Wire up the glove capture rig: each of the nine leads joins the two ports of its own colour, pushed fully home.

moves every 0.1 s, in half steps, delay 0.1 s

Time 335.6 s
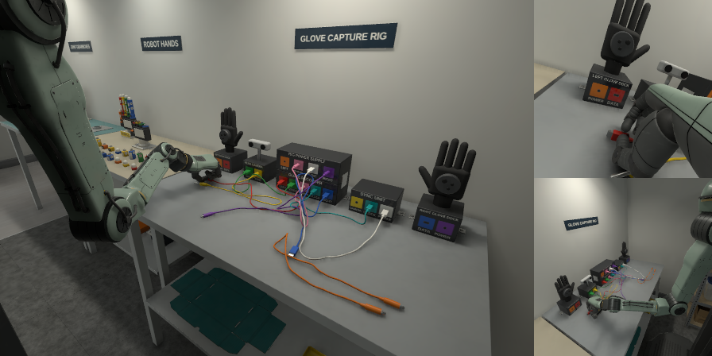C524 R442614508509590543580468550000t522543629i525567628m508552589r487548580e409582379

hold
Ri498504505
Ri498505505
Ri498505505
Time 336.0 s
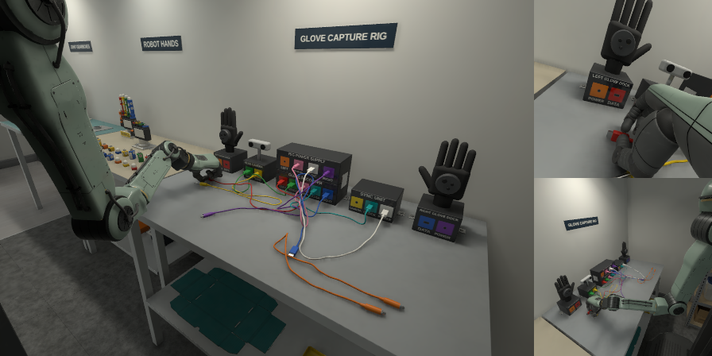C524 R442614508508590542580469551000t522543629i525568629m508552589r487548580e409581380

hold
Ri499499501
Ri500497499
Ri500496498
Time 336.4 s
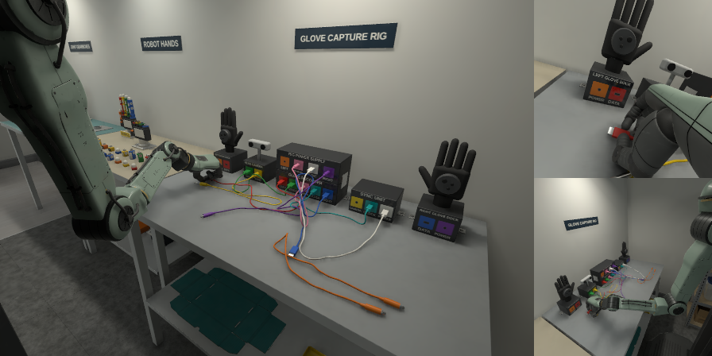C524 R442614508507591542580470551000t523544627i523574634m508552589r487548580e409581380

Ri501495497
Rt499498502i501494497
Ri501493496
R499508499t499499502i501492496
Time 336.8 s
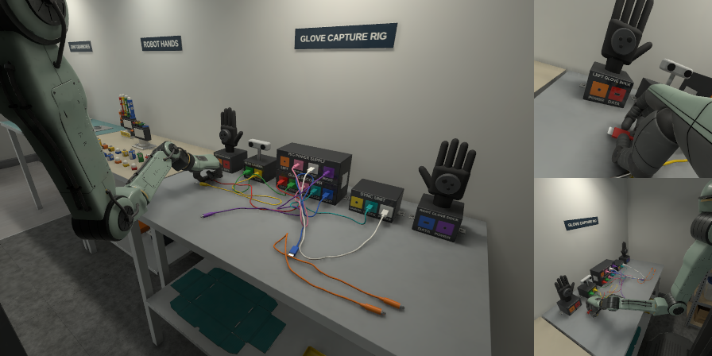C524 R442614508507591542580470551001t523543628i523574633m508552589r487548580e409581380

Ri501492496
Ri501492496
Ri502491496
Rt500502500
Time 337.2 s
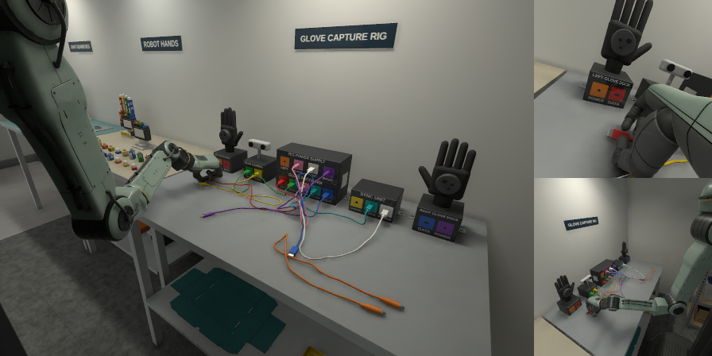C524 R442614508508591542580470551002t522541629i524572632m508552589r487548580e409581380

Rt500503500i501492497
Rt500504499
Rt501505497i500497499
Rt501507496i500500501m500500498r500501498
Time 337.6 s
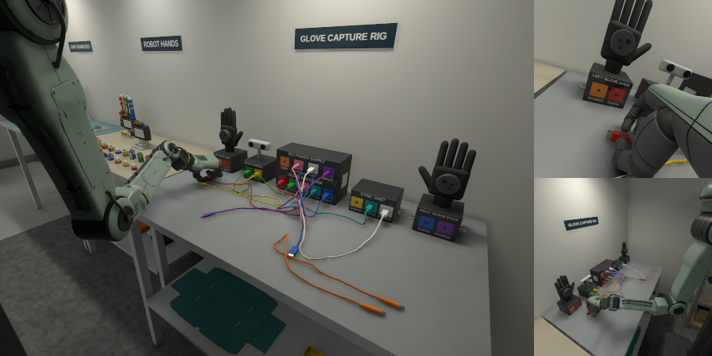C524 R442614508508591542580470551001t521539631i525566628m508552589r487548580e409581380

Rm500500497r500500497
Ri499502503m500500496r500500496
Rt501505497m500500496r500500496
Rm500500496
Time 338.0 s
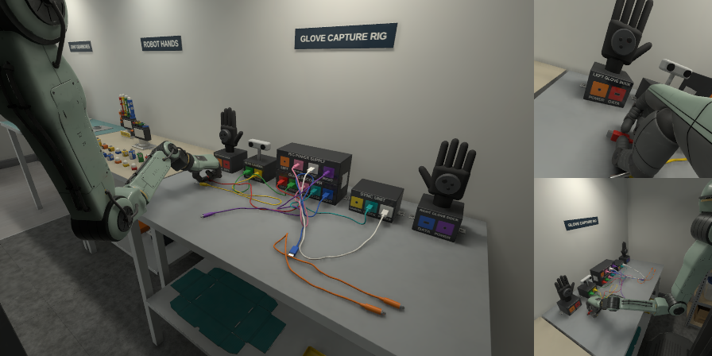C524 R442614508507591542580470551000t522541630i525565626m508552587r487548577e409582380

Rr500501498
R503510503499502501500t501503498i499503503m499500500r500500501
R503512503497502503500t501500499i499506504m500500503r500500503
R504516502492500510500t501498500i499508504m500499505r500499506
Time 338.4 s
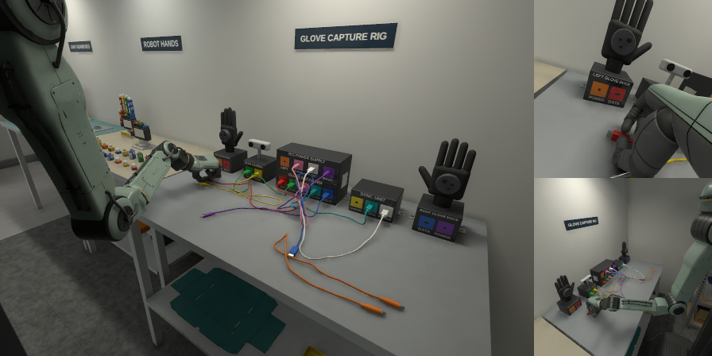C524 R442614508507591541581470551000t522541629i525566626m508552583r487549574e409581380

R504520502485496516500i499507504
R508522503480492523500i498506504m500500503r500500503
R508516506480490526500m500501502
R512508508482490525500t499499501
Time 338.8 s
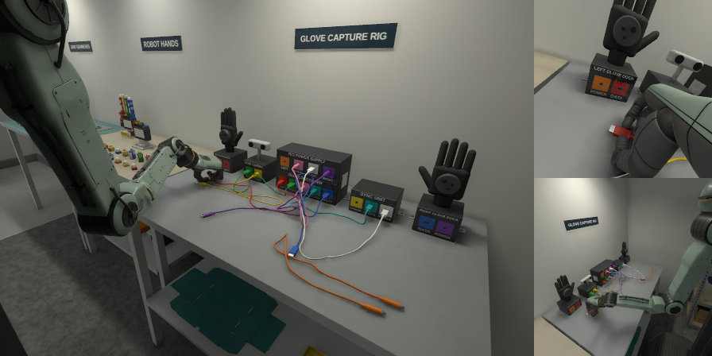C524 R442616508496594533582484555004t523540628i524574631m508551588r487548580e411580385

R514506509483492520500i500499500
R511504509491496511500
R508502506i500499500
hold
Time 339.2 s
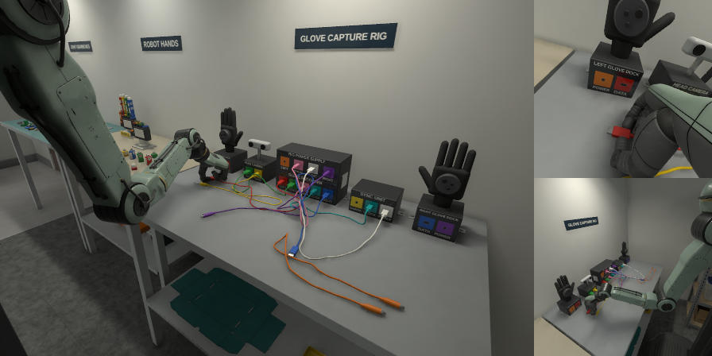C524 R444617510481596522580502560006t522538628i524574631m508552589r487548580e415578392

R501502501501500499500
hold
hold
Rt500503500i501497500
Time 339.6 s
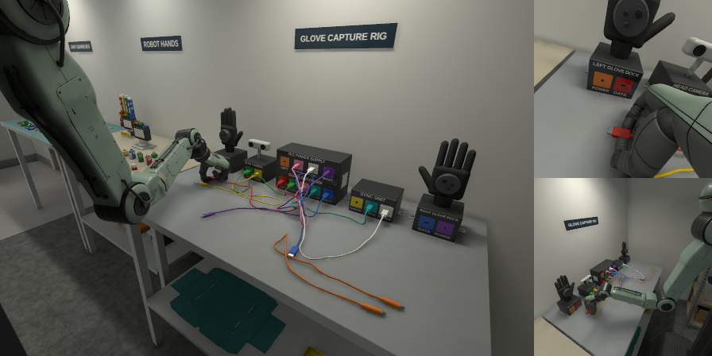C524 R444617510482596523580501560005t522539629i524573631m508552589r487548580e415578392

Rt500504500i501495500
Rt500499500i500499500
Rt500503498i500496497m500500499r500500499
Rt501509496i501492495m500500496r500500496
R500502500t501513494i502488494
Rt501511496i502491496m500500496r500500496
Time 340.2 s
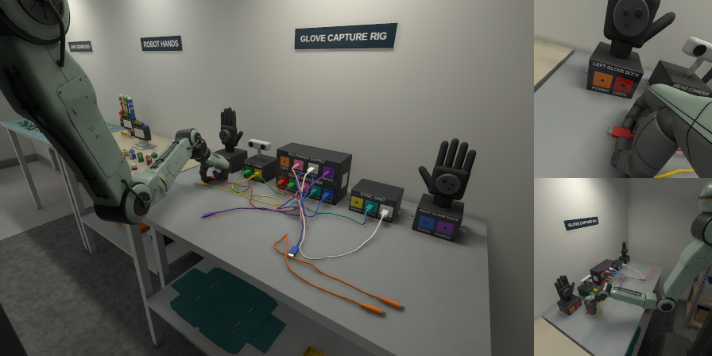C524 R444617510482596523580501560003t523540628i524571630m508553588r487548579e415578392

Rt500507498i501494498m500500496r500500497
Rt501505499i501496499m500500496r500500497
Rt500505498m500500496r500500497
Rt501506497i501494497m500500496r500501497
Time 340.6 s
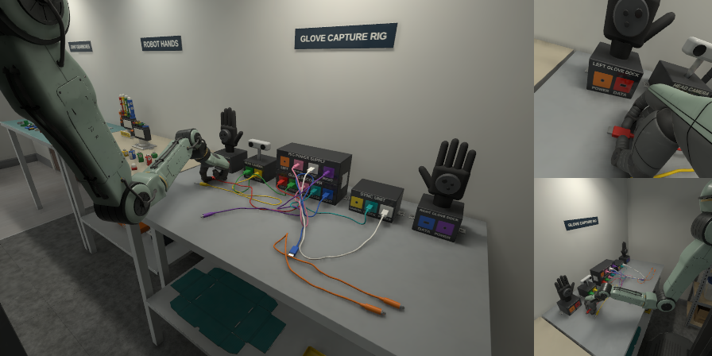C524 R444617510482596523580501560003t522541628i524571630m508553582r487549574e415578392

R500498500t501511495i502490494r500501497
R501492499i502489494m500501497r500501497
R501482499500504500500i502489495m500501497r500501497
R503472500500514500500
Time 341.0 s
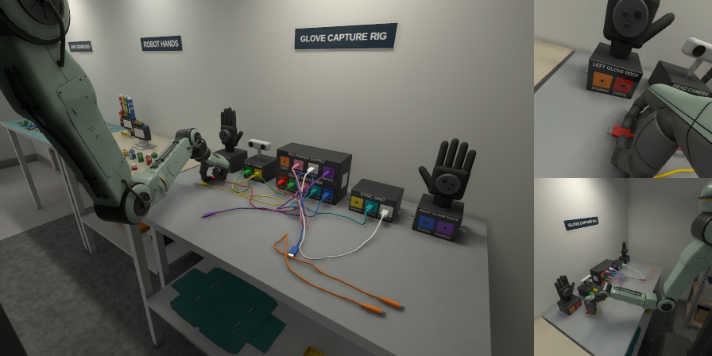C524 R445616510482596523580501561002t523541628i525571630m508553578r487550570e415578392

R501468504500528500500r500501498
R501470507500548500500t502513495i502488494r500502499
R499474511499562501500t502515493i502486492
R499480514499568501500t502518491i502483491
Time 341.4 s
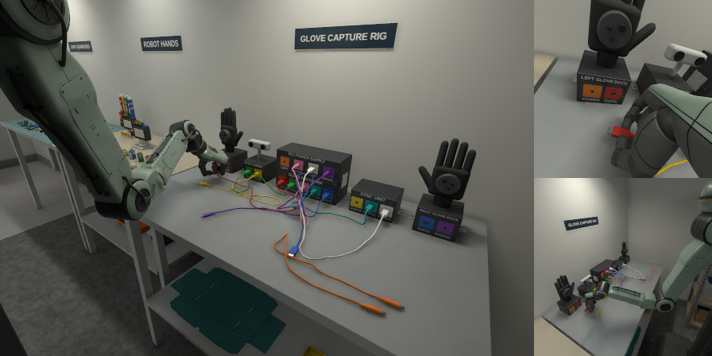C524 R445610510487595527591501542003t523541628i525571630m508554576r487551568e414577396

R498486515499572499500t502520490i503481489
R498488515499574499500t503522488i503479487
R499488517499574501500t504524486i502477485
R500490518499568501500
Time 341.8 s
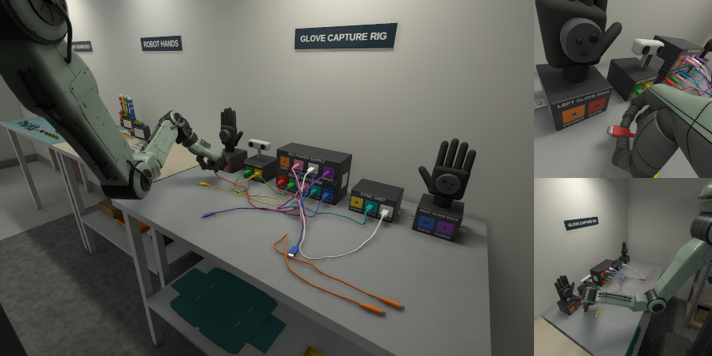C524 R445607514502595530599502489002t522542628i526571630m508554576r487552567e410570412

R503496519497558500500
R505502517497548500500
R506510516500534500500
R509514516500522500500
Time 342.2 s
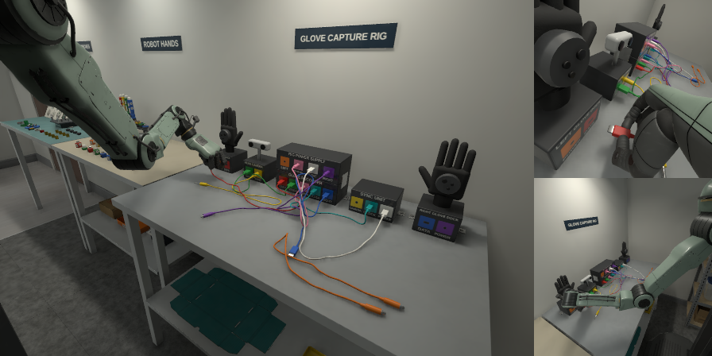C524 R447606517514596526584502446002t522542628i524571630m508554576r487552567e409557430

R508514512499512501500
R505512509
Rt504522487i504479487
Rt504518490i504482490m500501498r500500499
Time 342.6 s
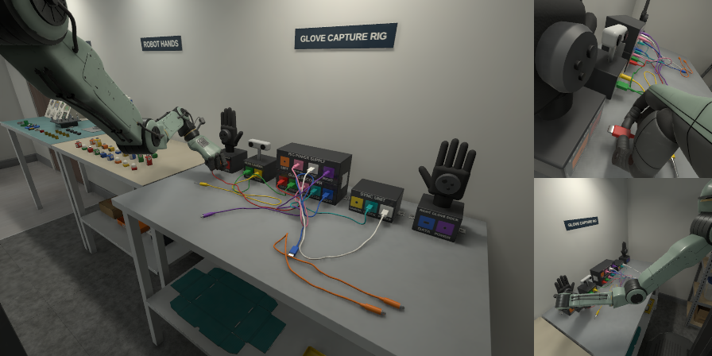C524 R448609520517596524578502437002t522542628i524571630m508554576r487552567e410550437

Rt503514493i503486493m500501497r500501498
Rt503511495i502490495m500501498
Rt502511495
Ri501489495m500500501r500499501
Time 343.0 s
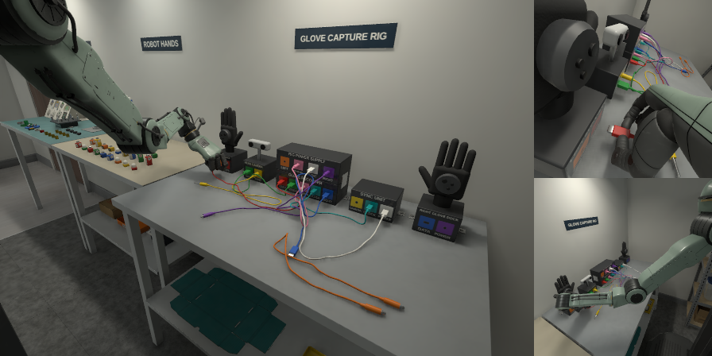C524 R448609520517596524578502438003t523541628i525571630m508555574r487553566e410550437

hold
R501500501501500499500
R505500506504500499500
R507500510506500497500
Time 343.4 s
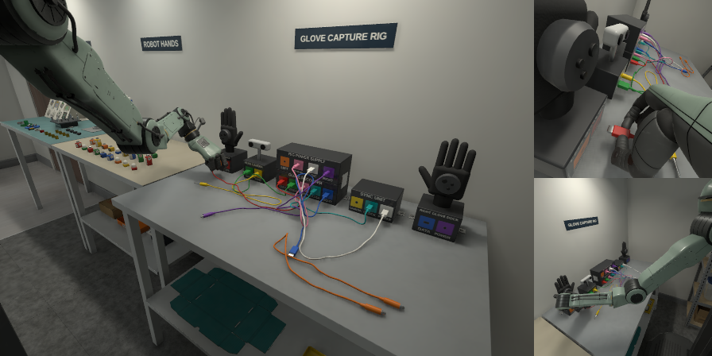C524 R448609520517596524578502438003t523541628i524571631m508555574r487552567e410550437

R511498515507500496500
R512498519509500498500
R511498515
R508498512501500499500
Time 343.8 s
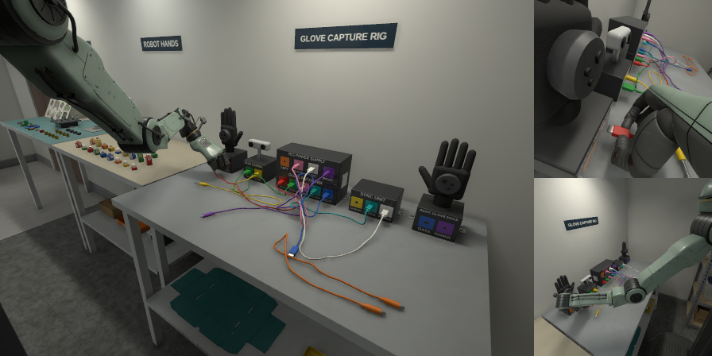C524 R451609524519594529578504438003t523541628i524571631m508555574r487552567e410549437

R507500507
R504500507
Rt502513494i502486493m500499501
Rt503516492i503484491
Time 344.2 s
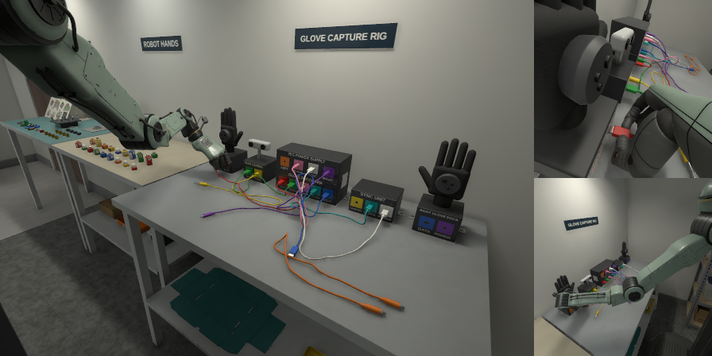C524 R452609525519594529578503438003t522541628i524571631m508555574r487552567e411547439

Rt503518490i504482489
Rt504521489i505480488
Rt504524486i505477485
R501498504
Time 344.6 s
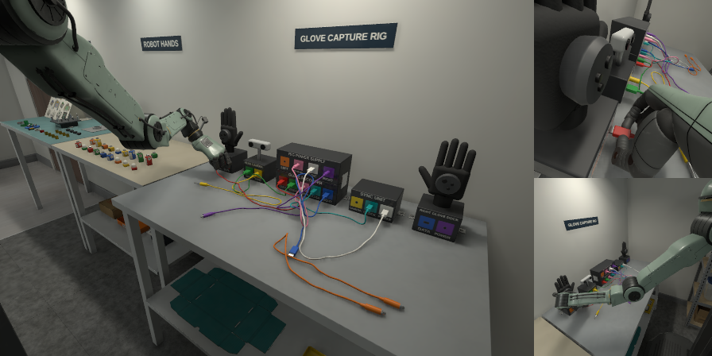C524 R452609525519594530578503438002t522542628i524571630m508554575r487552567e411547439

R501498504501500501500
R503498506
R504498510501502501500
R505496514501506501500
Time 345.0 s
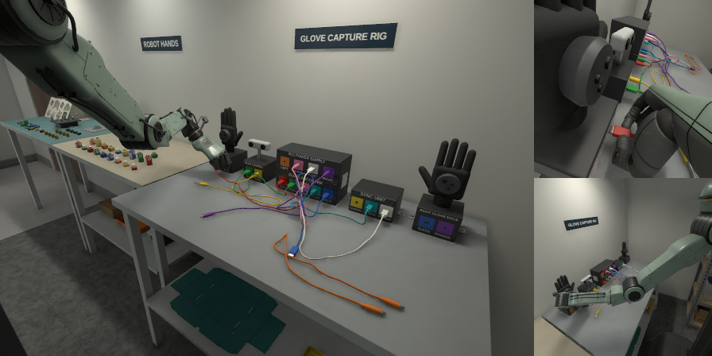C524 R452609525519594530578504438002t522542628i524571630m508554575r487552567e411548439

R506496516501508501500
R507498520503508500500
R509496522503506500500
R506496519501504501500
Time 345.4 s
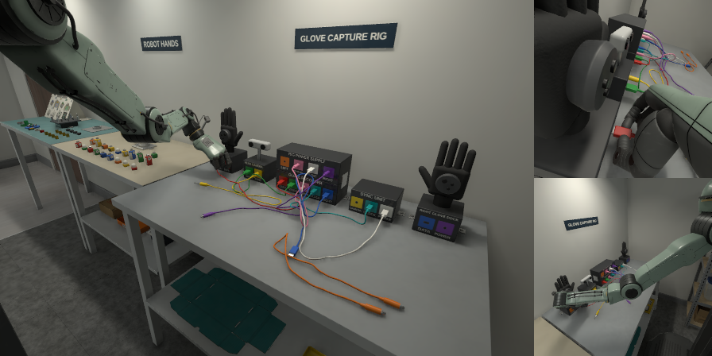C524 R453609527520593530574505433001t521542628i524572630m508554575r487552567e412543443

R508494517501502501500
hold
R506494516501500501500
hold
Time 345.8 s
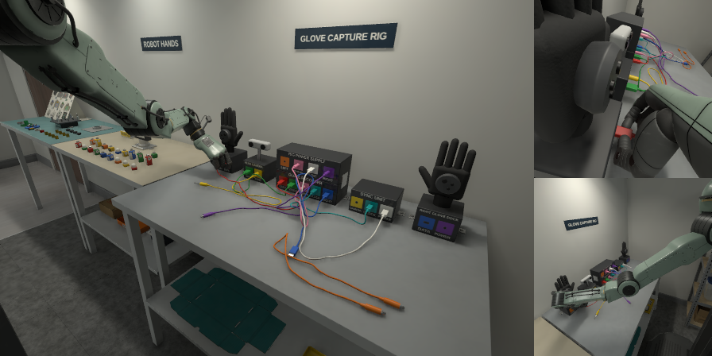C524 R453609527520593529572506431001t520543627i524572631m508554575r487552567e412539445

hold
R506496513t504517491i504482490
R504496510t501505498i501494498
R503496506t500499500i500499500
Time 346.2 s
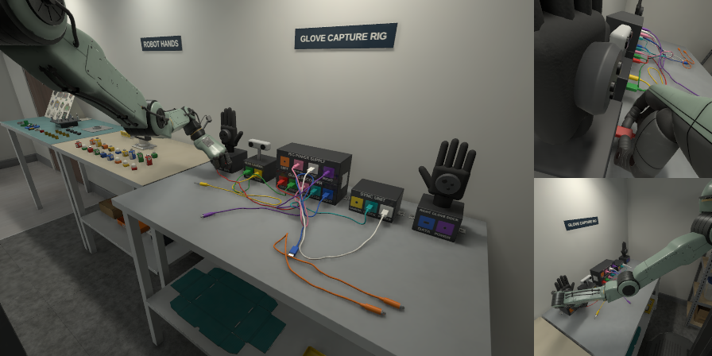C524 R453609528520593530572506431001t519543627i524572631m508554575r487552567e412539445

R500498503i500501500
R499500499t501499500
R497500497i500500499
Rt501497499i500502499
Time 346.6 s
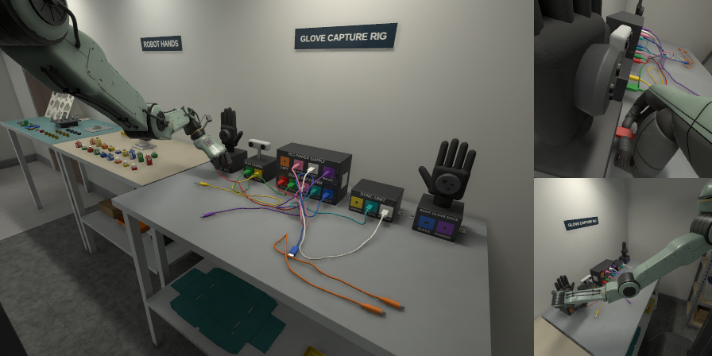C524 R453609528520593530572507431004t519541628i524574631m508554575r487552567e412541444

Rt501495500i500503499
Ri499503500
Rt500498500i500502500m500500501r500500501
Rt501500500m500499506r500498506
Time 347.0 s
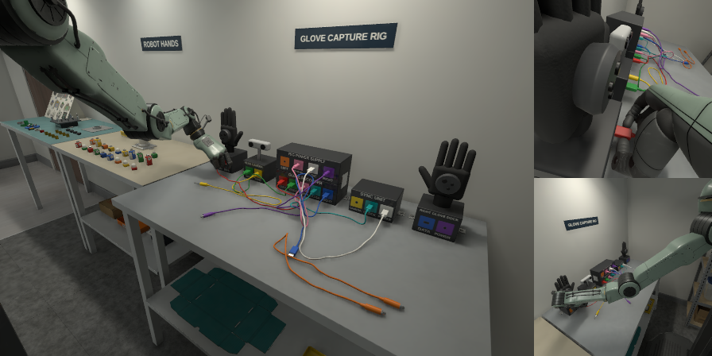C524 R453609527520593530572507431010t520536628i523577630m508554575r487552567e412541444

R499494496t501500501m500498509
R498488491500498500500t502499501i500499500m500499510r500499506
R498482486500492500500m500500507r500499506
R498478480500486500500m500501505r500499506
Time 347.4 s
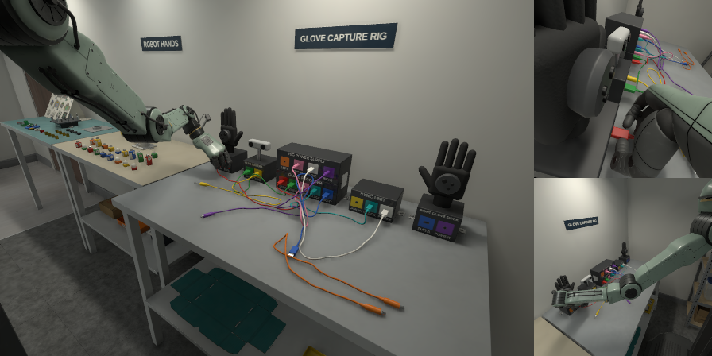C524 R452607526519593530574507433010t521536628i524577630m508552585r487550574e412543442

R500478473501482499500r500499505
R502478469501478499500m500500502
R503480465500474500500
R505480463500472500500
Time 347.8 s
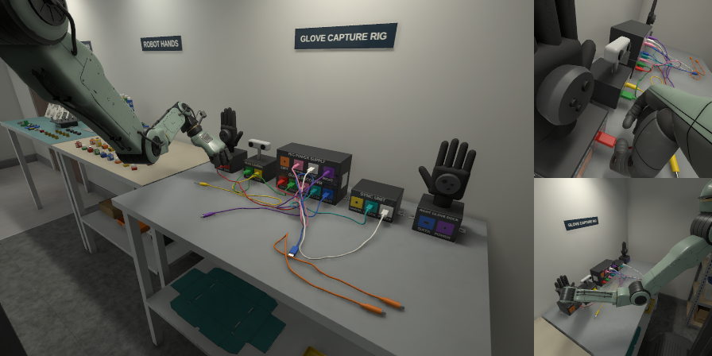C524 R452602520514593533583507445010t522536628i524577630m508552589r487549579e411556431

R506480462500472500500
R506482459500468500500
R507484454500462500500
R507486448500458500500
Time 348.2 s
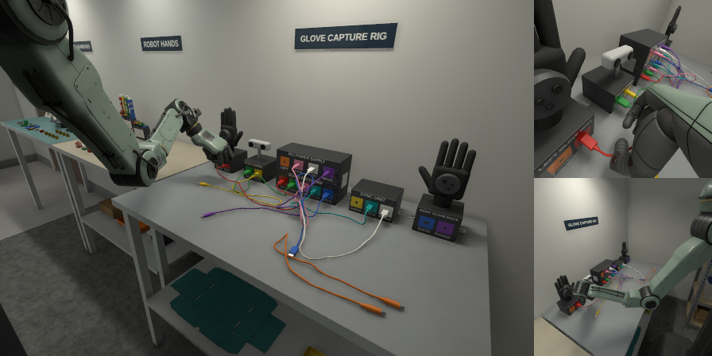C524 R453598512506593536594507466010t522536628i524577630m508552589r487549580e412566418

R509486447500456500500
R512488441500448500500
R514492431500440500500
R513494424500436500500
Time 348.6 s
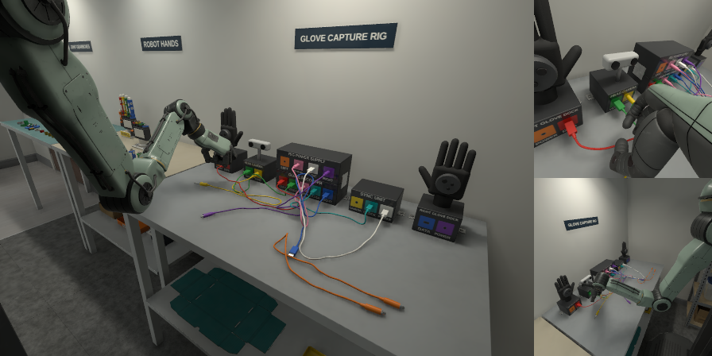C524 R454595499492593535600507503010t522536628i524577630m508552589r487549580e414576400

R511496426501436501500
R511498428501438501500
R512502430500440500500
R512502433500442500500
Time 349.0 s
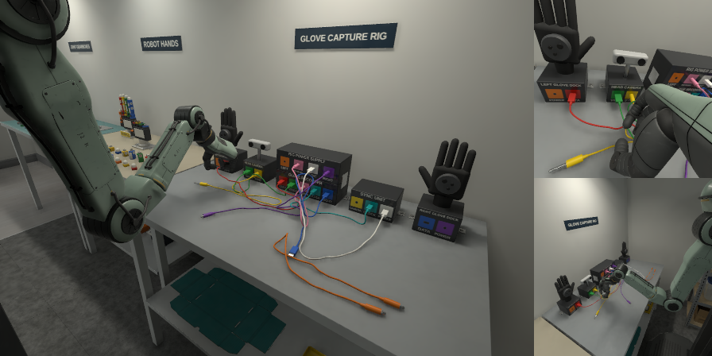C524 R456594482476593528587508549010t522536628i524577630m508552589r487549580e415581380

R511502434500442500500
R509506433500440500500
R511512431499438501500
R511518428499436501500
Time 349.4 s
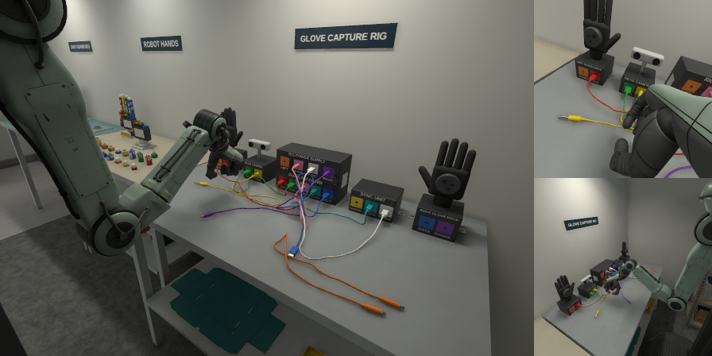C524 R458595466467593515556507582010t522536628i524577630m508552589r487549580e416582372

R511528428499434501500
R511538426497432500500
R511542428497436500500
R509544441497446500500
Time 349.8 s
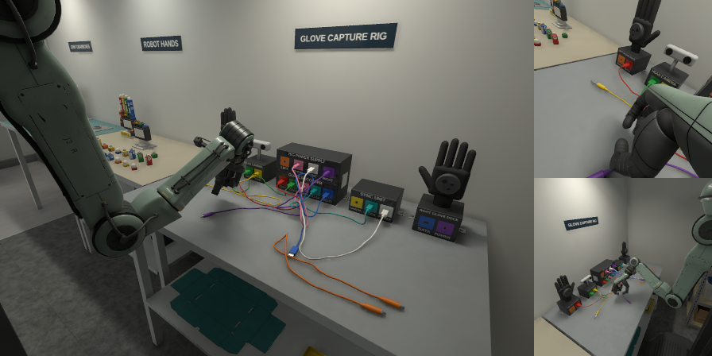C524 R460601449464593497510507599010t522536628i524577630m508552589r487549580e420582371

R505540458496460501500
R503528476496476501500
R501518489499490501500
hold
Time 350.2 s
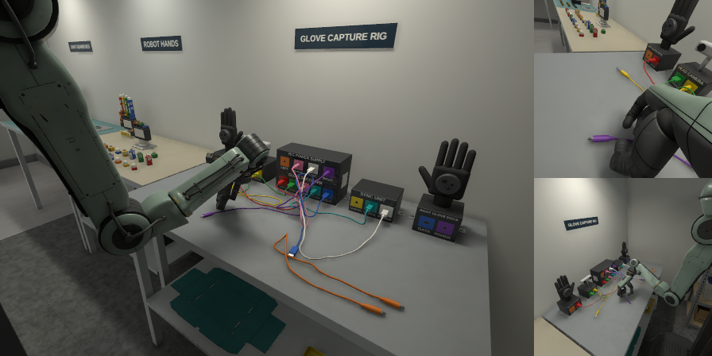C524 R461609441466593487485508598010t522536628i524577630m508552589r487549580e424581372

hold
R500500500499500499500
hold
hold
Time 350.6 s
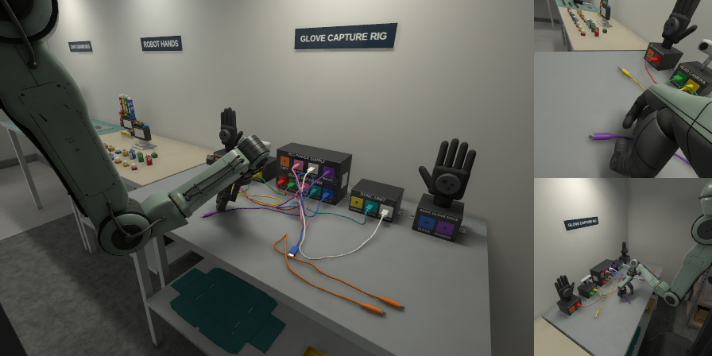C524 R461609441466593487484508598010t522536628i524577630m508552589r487549580e423581372

R493504498501496501500i500501500
R486506496505490503500
R476510492508486506500
R471514491510484508500
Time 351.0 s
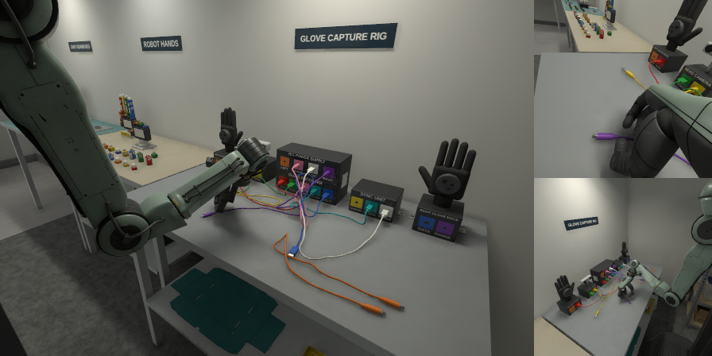C524 R459610440465593488479505598010t522536628i524578630m508552589r487549580e423582372

R474518492508484506500
R481520493507490505500
R489520497
R496518498500498500500
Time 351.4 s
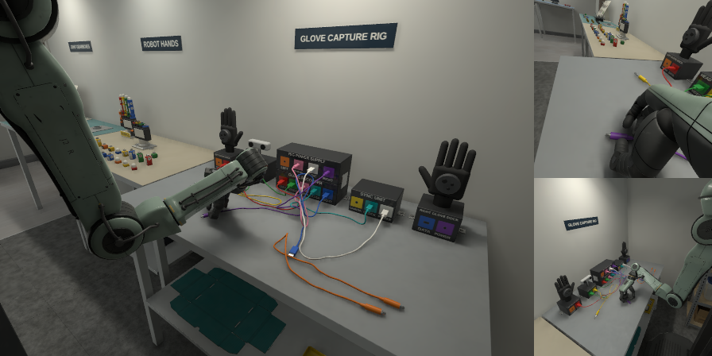C524 R454615438462592490470498595010t522536628i524578630m508552589r487549580e420582370

R497512500
R499508501
R500504500
hold
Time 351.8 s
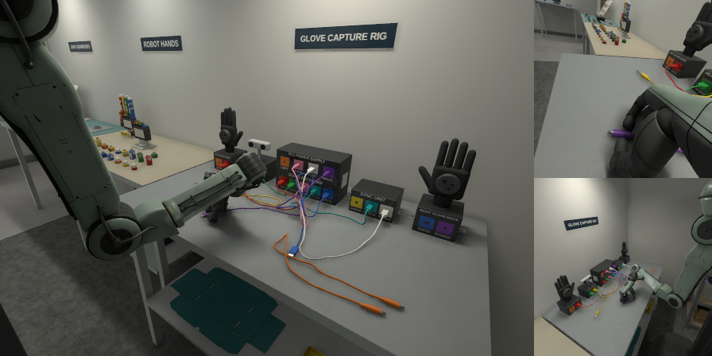C524 R453617438462592489469499595010t522536628i524578630m508552589r487549580e419582369

Rt500499501
hold
Rt500501501i500498500
Rt499504501i500495500
hold
Rt500504500i501495500
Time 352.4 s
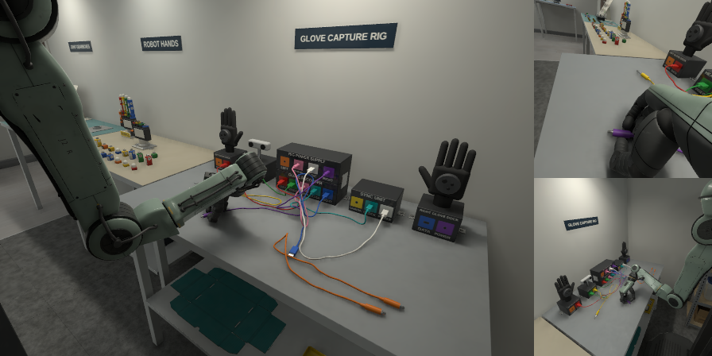C524 R454617438463592489469499595008t523537629i524575631m508552589r487549580e419582369

Ri501495500
Ri501495500
Ri500495500
Rt499503500i500495500
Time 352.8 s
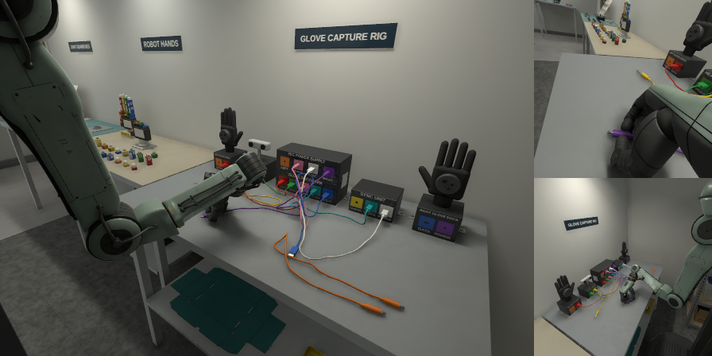C524 R454617438463592489469499595002t523540628i525569631m508552589r487549580e419582369

Ri499500500
Rt500501500i501498499
Rt500506497i501493496m500500497r500500497
Rt501510495i502488494m500500496
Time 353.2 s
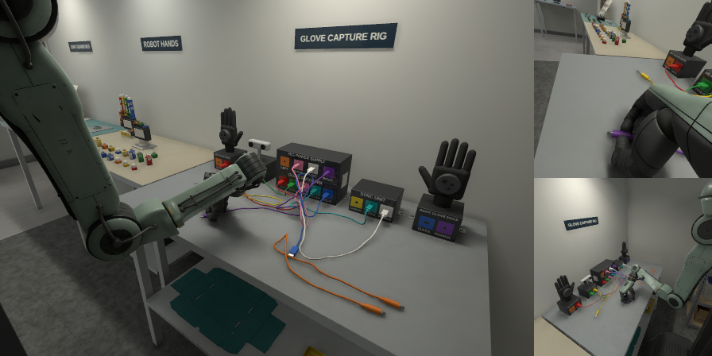C524 R454617438463592489469499595000t523541628i525568631m508552589r487549579e419582369

Rt501512494i502489493r500500496
Rt501513494i502488494m500500496r500500497
Rm500500496r500500497
Rt501512495i502490495m500500496r500500497
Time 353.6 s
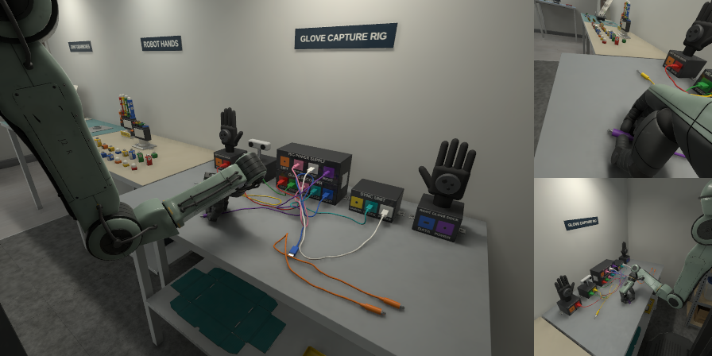C524 R454617438462592489469499595000t523541628i525565630m508552584r487549575e419582369

Rt501513494i503489494m500500496r500500497
R500500500t501515492i503487492m500500496r500501497
R500494500t501519490i502483489r500501497
R503486500500502500500t502520489i500482488m500501497r500501497
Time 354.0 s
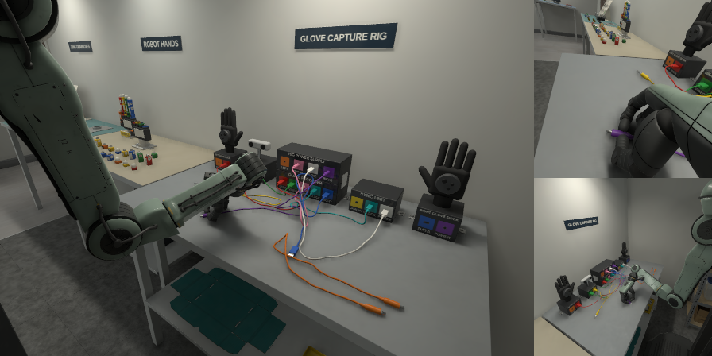C524 R454617438462592489469499595000t523542628i527565631m508553579r487549571e419582369

R513470496501508499500t502517492i503485491m500501497r500501497
R525454489501514499500t502512494i502488494m500501497r500501497
R542438478501526499500t501509496i501491496m500501498r500501498
R560426468504538499500t501510495i501490495r500502499
